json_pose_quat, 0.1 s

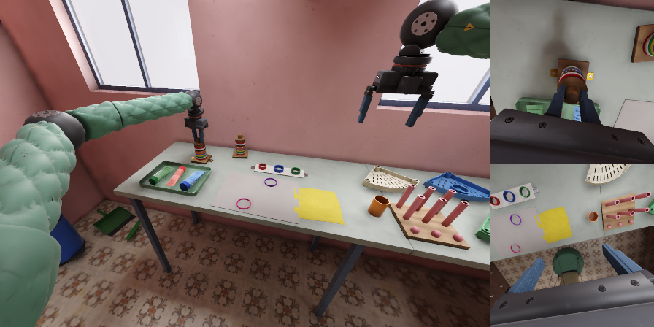R 710 -235 375, 0 0 -100, 0 -100 0, 110. L 936 482 125, -1 0 -100, -13 -99 0, 27. Base. Camera 150 23 544, 81 21 -55, 25 -97 0
{"right": {"position": [0.710, -0.235, 0.375], "rotation": [0.001, 1.000, 0.000, -0.001], "gripper": 0.110}, "left": {"position": [0.936, 0.482, 0.125], "rotation": [0.001, -0.998, 0.064, 0.003], "gripper": 0.027}, "base": [0.000, 0.000, 0.000]}

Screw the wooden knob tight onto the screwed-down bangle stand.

{"right": {"position": [0.711, -0.235, 0.374], "rotation": [0.000, 1.000, 0.000, -0.001]}, "left": {"rotation": [0.002, -0.998, 0.069, -0.001], "gripper": 0.060}}
